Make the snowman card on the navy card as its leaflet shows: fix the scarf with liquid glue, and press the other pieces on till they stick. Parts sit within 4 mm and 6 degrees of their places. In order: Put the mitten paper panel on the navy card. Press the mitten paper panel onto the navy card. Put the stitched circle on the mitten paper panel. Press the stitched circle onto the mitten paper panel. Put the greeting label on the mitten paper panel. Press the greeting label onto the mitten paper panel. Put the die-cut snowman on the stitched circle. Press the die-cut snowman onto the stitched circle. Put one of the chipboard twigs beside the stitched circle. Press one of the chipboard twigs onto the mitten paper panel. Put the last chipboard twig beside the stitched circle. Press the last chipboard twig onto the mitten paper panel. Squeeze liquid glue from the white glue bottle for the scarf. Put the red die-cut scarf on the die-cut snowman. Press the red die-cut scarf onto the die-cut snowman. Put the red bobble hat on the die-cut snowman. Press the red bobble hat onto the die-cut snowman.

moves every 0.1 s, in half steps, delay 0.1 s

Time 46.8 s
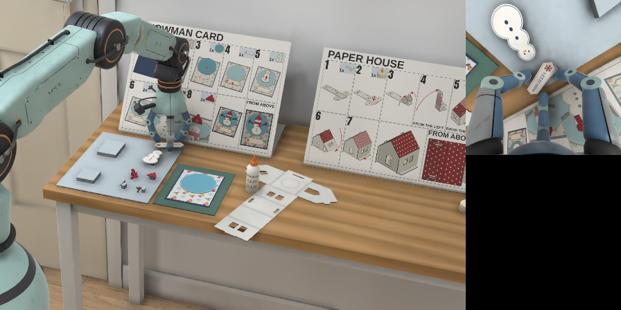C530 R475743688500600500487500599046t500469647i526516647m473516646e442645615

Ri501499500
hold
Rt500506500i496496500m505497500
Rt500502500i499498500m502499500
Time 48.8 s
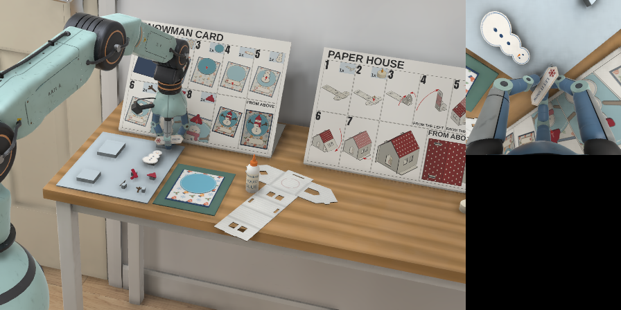C530 R475743688500600500503500600008t500485645i508508643m492505642e442646615

Rt500500501i504499502m497502503
R500500500
R500494500i503500502m499500501
R501484497
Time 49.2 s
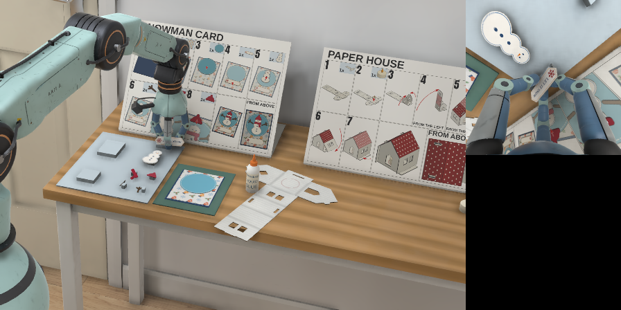C530 R475743688500600500503500600013t500484646i510508644m488507645e442646615

R504472483500502500500t500498501i505501502m497502501
R511466463500506500500t500497501i505501502m496503502
R522478433500510500500m496502501
R522494428500508500500t500498500i502501500
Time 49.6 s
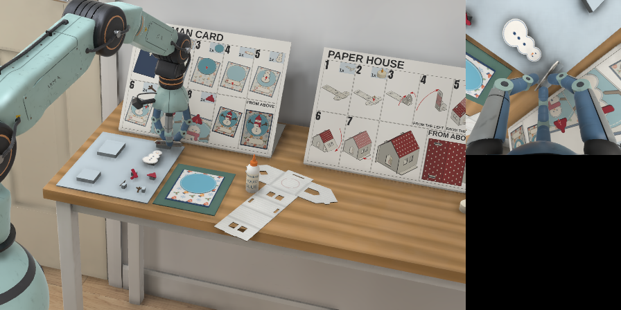C530 R477737682500600500506500600019t500482647i515509647m485509646e442637613

R512498460
hold
R501500502498500501500
hold
